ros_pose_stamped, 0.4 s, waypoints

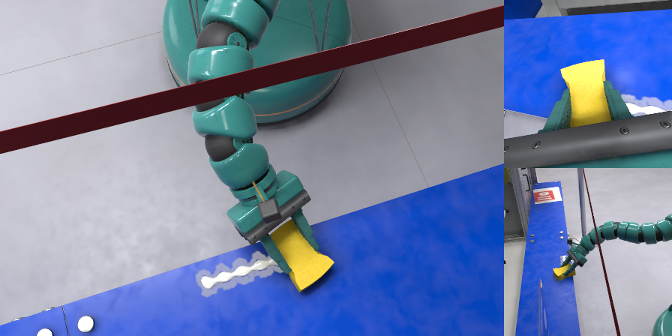R 728 -185 24, 74 27 -62, 34 -94 -1, 45. Camera 841 -304 830, -31 11 -94, 31 95 1
pose: {position: {x: 0.7284, y: -0.1851, z: 0.0238}, orientation: {x: -0.887, y: -0.154, z: -0.428, w: 0.077}}
gripper: {position: 0.0448}

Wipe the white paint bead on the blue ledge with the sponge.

pose: {position: {x: 0.7271, y: -0.2130, z: 0.0214}, orientation: {x: -0.887, y: -0.156, z: -0.429, w: 0.075}}
gripper: {position: 0.0425}
